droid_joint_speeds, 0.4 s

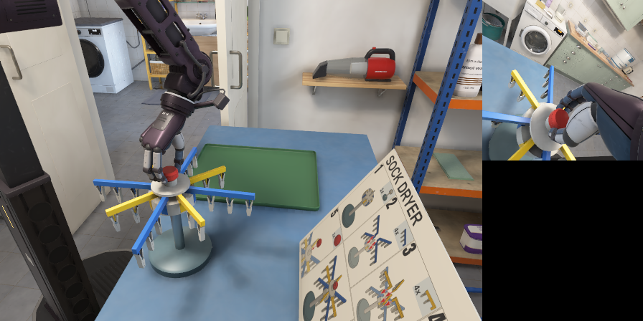R joints 55 109 -115 97 84 -67 167, 23 -560 218, 0 0 -100, -100 -6 0, 27, tips 12 19 104, 20 59 105, 5 59 106, -9 35 47, -18 35 43. Torso joints 922. Base. Camera -286 -998 556, 66 55 -52, 64 -77 -1

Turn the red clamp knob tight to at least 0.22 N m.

[-0.04, 0.01, 0.01, 0.07, -0.14, 0.05, -0.04, 0.52, -0.005, -0.038, 0.005, 0.001, 0.026, 0.003, 0.000, 0.029, 0.006, 0.001, -0.001, 0.003, -0.001, -0.003, 0.004, 0.000, 0.000, 0.000, 0.000]
